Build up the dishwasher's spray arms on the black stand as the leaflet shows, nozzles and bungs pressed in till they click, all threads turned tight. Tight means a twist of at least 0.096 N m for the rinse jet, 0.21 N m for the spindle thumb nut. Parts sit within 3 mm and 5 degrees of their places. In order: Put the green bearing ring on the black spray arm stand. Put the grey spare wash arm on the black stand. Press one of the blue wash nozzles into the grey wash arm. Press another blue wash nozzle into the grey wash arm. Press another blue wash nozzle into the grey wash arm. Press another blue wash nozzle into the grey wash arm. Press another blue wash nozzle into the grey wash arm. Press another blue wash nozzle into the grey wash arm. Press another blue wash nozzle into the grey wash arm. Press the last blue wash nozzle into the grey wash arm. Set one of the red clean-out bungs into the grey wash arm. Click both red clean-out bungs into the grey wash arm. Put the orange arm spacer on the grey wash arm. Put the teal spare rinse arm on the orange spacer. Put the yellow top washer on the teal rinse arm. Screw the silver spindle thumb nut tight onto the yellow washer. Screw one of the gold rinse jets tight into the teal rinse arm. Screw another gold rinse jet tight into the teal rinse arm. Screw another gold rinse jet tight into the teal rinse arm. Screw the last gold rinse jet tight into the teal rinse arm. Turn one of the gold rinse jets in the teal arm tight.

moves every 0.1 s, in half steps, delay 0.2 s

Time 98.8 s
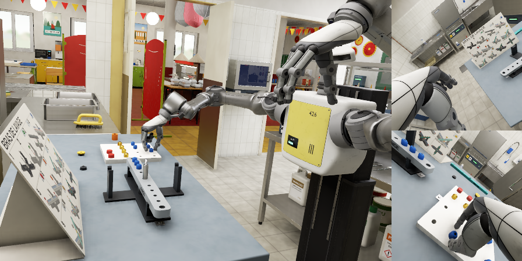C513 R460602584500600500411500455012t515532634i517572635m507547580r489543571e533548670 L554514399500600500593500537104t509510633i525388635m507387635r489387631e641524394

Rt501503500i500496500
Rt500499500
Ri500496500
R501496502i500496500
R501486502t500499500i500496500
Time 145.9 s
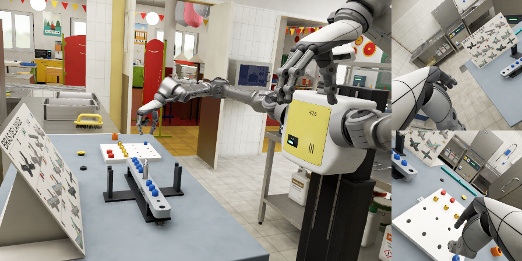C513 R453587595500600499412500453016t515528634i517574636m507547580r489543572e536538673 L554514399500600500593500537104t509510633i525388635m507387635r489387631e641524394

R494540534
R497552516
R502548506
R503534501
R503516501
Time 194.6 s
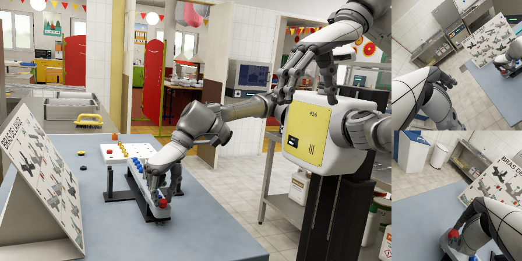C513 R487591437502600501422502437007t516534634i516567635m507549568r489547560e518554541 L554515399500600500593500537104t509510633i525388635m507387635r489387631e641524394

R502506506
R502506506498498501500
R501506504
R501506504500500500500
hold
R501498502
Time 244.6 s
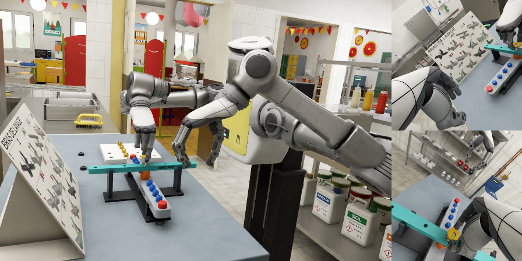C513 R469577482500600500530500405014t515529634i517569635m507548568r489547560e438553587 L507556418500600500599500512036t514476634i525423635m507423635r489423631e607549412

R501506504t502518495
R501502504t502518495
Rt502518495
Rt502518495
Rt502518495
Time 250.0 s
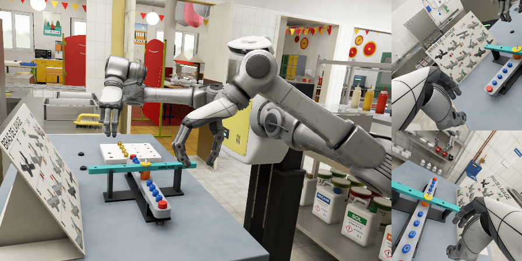C513 R435566510501600500501500400048t513518634i526582636m506582635r489544571e434548616 L507556418500600500599500512036t514476634i525423635m507423635r489423631e608550412

R420512571500522500500t500506499i500496499m500497499r500500499
R420512571501520502500t500500501i500500499m500499500r500499500
R422514570501520502500t500500501i500501500r500500501
R421516568500522500500r500500501
R419516569500522500500
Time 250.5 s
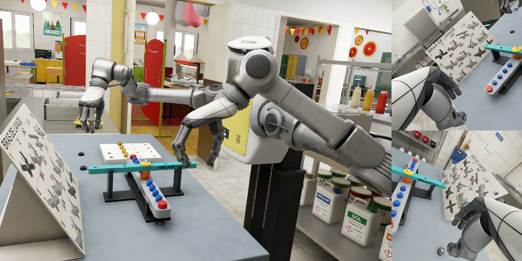C513 R412570529500600500480500402039t514523634i526577635m506578635r489543571e437549633 L507556418500600500599500512036t514476634i525423635m507423635r489423631e608550412

R420516571501522502500
R422518570501522502500
R422520570501522502500
R421520568501522502500
R419520569501522502500e505500513
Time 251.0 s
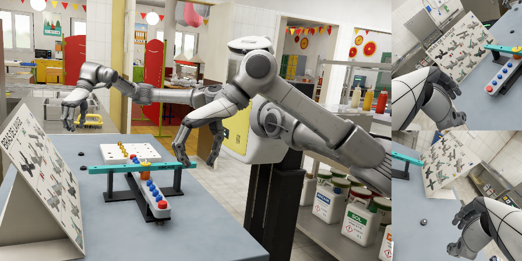C513 R390576548501600499460500408039t514523635i526579635m506578635r489543572e440551644 L507556418500600500599500512036t514476634i525423635m507423635r489423631e608550412

R422522570501522502500e504500511
R424522569501522502500e501504504
R421522568501522502500e498506494
R421522568501520502500e496504489
R423524568501520502500e494504483
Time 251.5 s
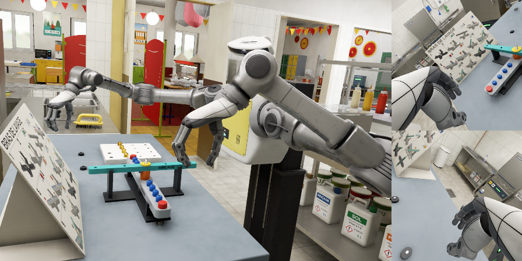C513 R367582567500600500442500418039t514523635i526579635m506578635r489543572e442552648 L507556418500600500599500512036t514476634i525423635m507423635r489423631e608550412

R424524565501522502500e491504476
R427526562501520502500e491504469
R436530556501518502500e490504467
R455536538
R474540523
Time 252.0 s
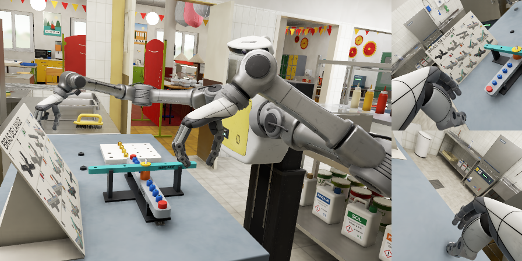C513 R346589585501600500428501431039t514523635i526579635m506578635r489543572e440552644 L507556418500600500599500512036t514476634i525423635m507423635r489423631e608550412

R490536508
R499526503
R503512501
hold
hold
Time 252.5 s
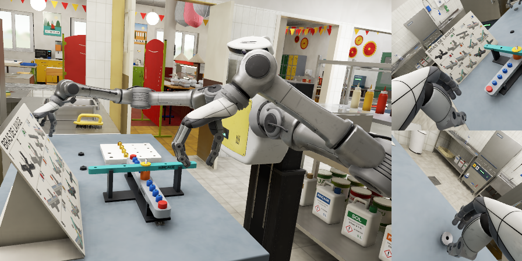C513 R340599589500600500426500433039t514523635i526579635m506578635r489543572e439555640 L507556418500600500599500512036t514476634i525423635m507423635r489423631e608550412

hold
hold
hold
R504500499
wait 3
R505506502
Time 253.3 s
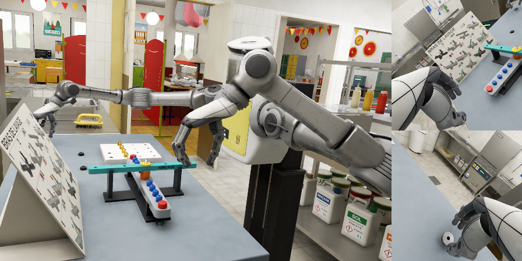C513 R341599589500600500426500433039t514523635i526579635m506578635r489543572e439556640 L507556418500600500599500512036t514476634i525423635m507423635r489423631e608550412

R508518504
R505526502
R503526503
R503522501
R503514501
R503506501
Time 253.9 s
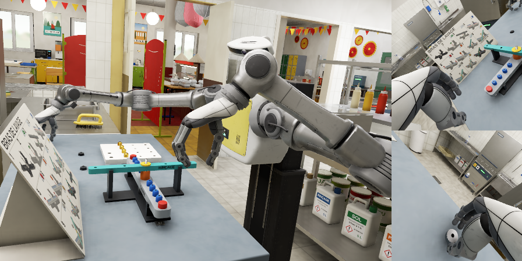C513 R341604589500600500426500433039t514523635i526579635m506578635r489543572e440559640 L507556418500600500599500512036t514476634i525423635m507423635r489423631e608550412

hold
hold
Rt501504500i500498500m500498500
Rt501507500i500495500m500495500
Ri500495500
Rt501506500i500495500m500495500
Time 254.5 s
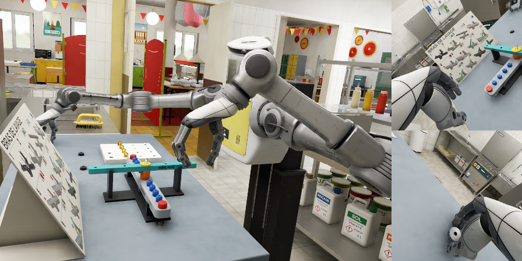C513 R341606589500600500426500433038t514524635i526578635m506578635r489543572e440560640 L507556418500600500599500512036t514476634i525423635m507423635r489423631e608550412

Rt501505500i500495500m500495500
Rt501505500i500495500m500495500
Rt500502500i500499500m500499500
Rt501508497i499497499m500497498r500500499
Rt502515495i499495498m500494497r500500497
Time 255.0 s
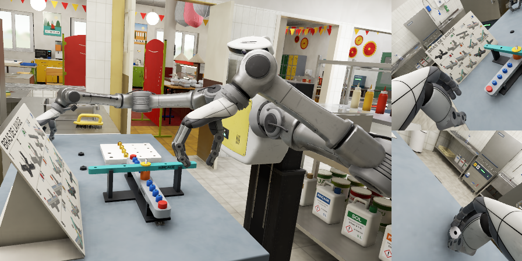C513 R341606589500600500426500433024t515531635i526571636m506571636r489543572e440560640 L507556418500600500599500512036t514476634i525423635m507423635r489423631e608550412

Rt502519494i499492498m500492497r500500497
R503494501t501517495i499492498m500491497r500500497
R503478501t501516495r500500497
R504460499t501516495r500500497
R515448488t501516495r500500497
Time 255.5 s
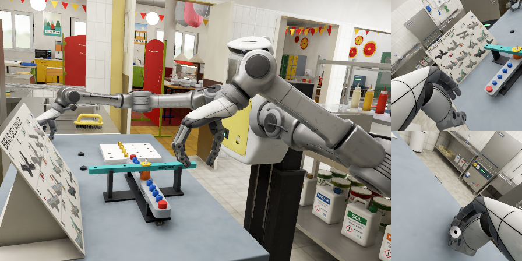C513 R341606589500600500426500433021t516533634i526570635m507571635r489543568e440560640 L507556418500600500599500512036t514476634i525423635m507423635r489423631e608550412

R527446475500498500500t501516495r500501497
R545454455500492500500t501516496r500501497
R561464436500486500500t501516496r500501497
R569470427500484500500t501516495e500490506
R572472424499482498500t501516495r500501498
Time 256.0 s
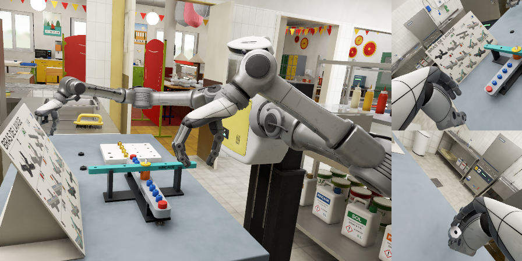C513 R349593581500600500429500430021t516533634i526570635m507571635r489544563e440556643 L507556418500600500599500512036t514476634i525423635m507423635r489423631e608550412

R575472421499482498500t501516495
R573474421499482498500t501516495r500502499
R573474421499480498500t501516495
R573476421499480498500t501516495
R573476421499482498500t501516495
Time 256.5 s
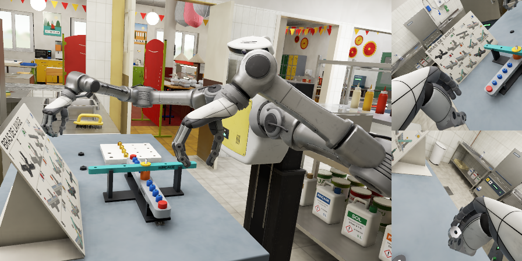C513 R368586560499600501441500419021t516533634i526570635m507571635r489546560e440554644 L507556418500600500599500512036t514476634i525423635m507423635r489423631e608550412

R575478421499482498500t501516495
R575478421497482499500t501516495
R573478421499482498500t501516495e488490456
R574480423499482498500t501516495
R575480421497480499500t501516495
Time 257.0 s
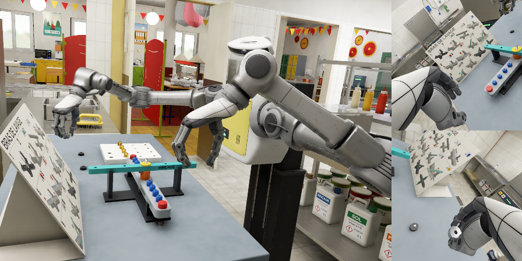C513 R388580537499600500456500410021t516533634i526570635m507571635r489547560e438554636 L507556418500600500599500512036t514476634i525423635m507423635r489423631e607550412

R574482423500480500500t501516495
R572484424500482500500t501516495
R574484423499482498500t501516495
R574484423499482498500t501516495
R574486423498482501500t501516495
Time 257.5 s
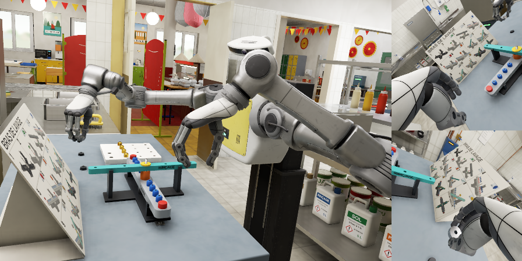C513 R408576515500600501473501404021t516533634i526570635m507571635r489547560e435552622 L507556418500600500599500512036t514476634i525423635m507423635r489423631e608550412

R574488423498482501500t501516495
R575488421499482498500t501516495
R575490421499482498500t501516495
R572490426498482501500t501516495
R568492432498484501500t501516495e513490431
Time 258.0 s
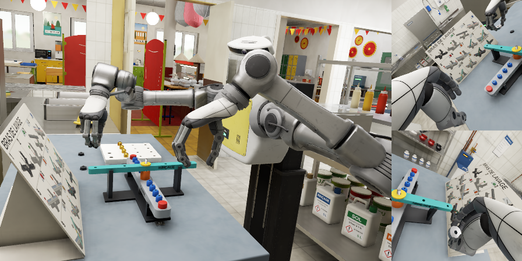C513 R428573492500600501490501400021t516533634i526570635m507571635r489547560e435551603 L507556418500600500599500512036t514476634i525423635m507423635r489423631e608550412

R557492442498486501500t501516495e513486437
R544494453498488501500t501516495
R533496468t501516495
R523496481t501516495
R512496491t501516495
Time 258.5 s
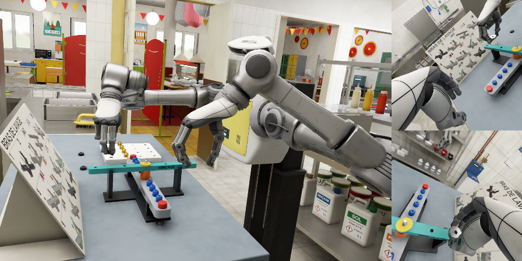C513 R444572475500600501504501400021t516533634i526570635m507571635r489547560e438548585 L507556418500600500599500512036t514476634i525423635m507423635r489423631e607549412

Rt500516495
R501498504t500516495
Rt500516495
Rt500516495
Rt500516495
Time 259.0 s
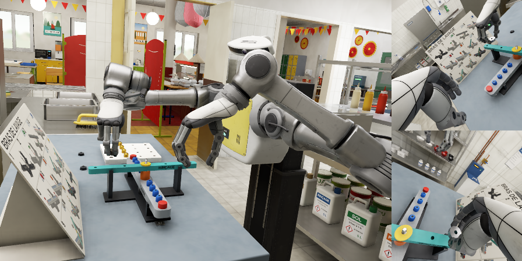C513 R446572473500600500504500400021t516533634i526570635m507571635r489547560e439548582 L507556418500600500599500512036t514476634i525423635m507423635r489423631e607549412

R500498504t500516495
Rt500516495
Rt500516495
Rt500516495
Rt500516495
Rt500516495
Rt500516495 B496500500
Rt500516495i499492497 B484500500
Rt500516495 B468500500
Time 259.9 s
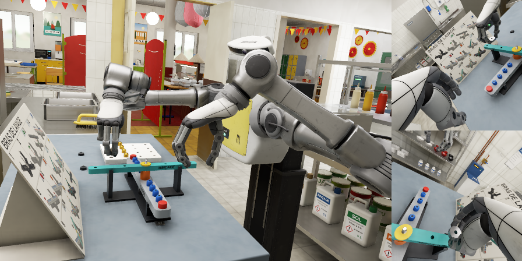C513 R446572473500600500504500400021t516533634i526570635m507571635r489547560e439548582 L507556418500600500599500512036t514476634i525423635m507423635r489423631e608549412

Rt500516495 B457500500
Rt500516495 B454500500
Rt500516495 B459501500
Rt500516495 B471501500
Rt500516495 B488500500
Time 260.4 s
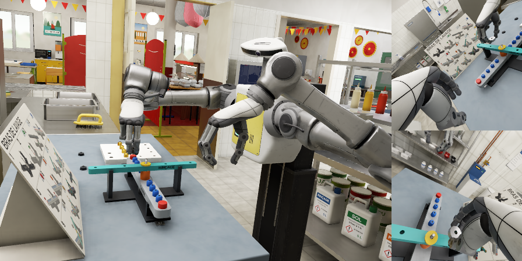C513 R463571480499600500504500400021t516533634i526570635m507571635r489547560e455548589 L524555425500600500599500512036t514476634i525423635m507423635r489423631e624550419

Rt500516495i498493498
Rt500516495
Rt500516495
Rt500516495
R508492505t500516495
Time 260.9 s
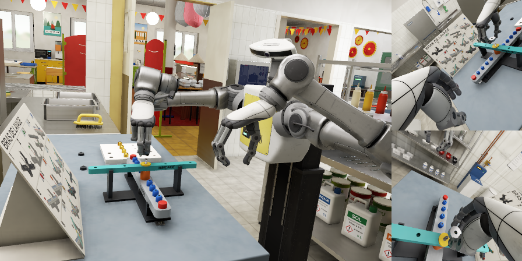C513 R467573482500600500503500400021t516533634i526570635m507571635r489547560e462548591 L529557427501600500599499512036t514476634i525423635m507423635r489423631e630549421

Rt500516495
Rt500516495
Rt500516495
Rt500516495
R504498505t500516495
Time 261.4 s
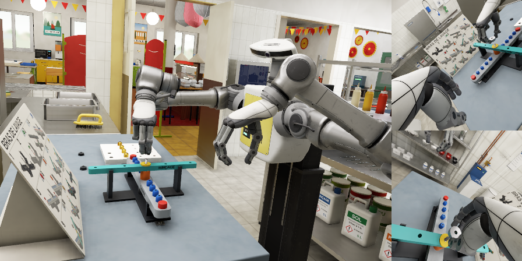C513 R469572482500600500504500400021t516533634i525570635m507571635r489547560e462548591 L530556427500600500599500512036t514476634i525423635m507423635r489423631e631549421

R505510507t500516495
R504520509t500516495
R503516507t500516495
R502508506t500516495
R501506504t500516495
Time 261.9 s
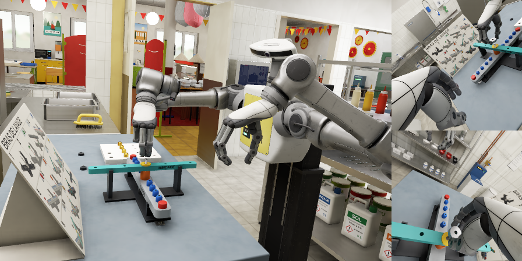C513 R469574483500600500504500400021t516533634i525570635m507571635r489547560e462550592 L530556427500600500599500512036t514476634i525423635m507423635r489423631e631549421

R501506502t500516495
R501504502t500516495
Rt500516495
Rt500516495
Rt500516495
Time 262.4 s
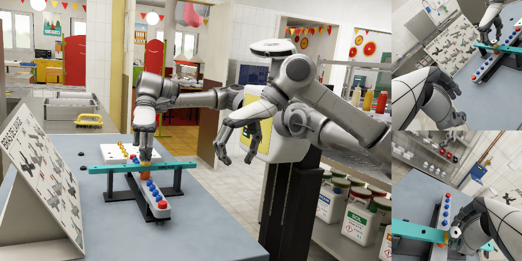C513 R469577483500600500504500400021t516533634i525570635m507571635r489547560e462551593 L530556427500600500599500512036t514476634i525423635m507423635r489423631e631549421

R503498503t500516495
R501502504t499516495m500491496
R501506502t499516495
R501508502t499516495
R501506504500502500500t499516495
R501502504500514500500t499516495
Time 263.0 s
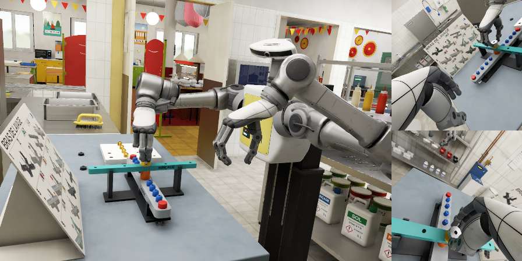C513 R469578483500600500504500400021t516533634i525570635m507570635r489547560e462552593 L530556427500600500599500512036t514476634i525423635m507423635r489423631e631549421

R501498504500528500500t499516495
R501498504498534501500t499516495i500493499
R503498503498534501500t499516496m499491497
R503498503500534500500t499516495
R503498501500534500500t499516495
